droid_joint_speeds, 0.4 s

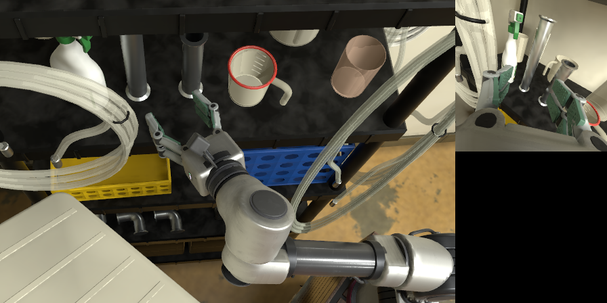R joints -40 8 69 -61 68 65, 837 97 625, 88 -33 -35, -35 -94 1, 74. Camera 592 395 1458, 16 -34 -93, -78 -62 9

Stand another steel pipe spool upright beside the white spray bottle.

done
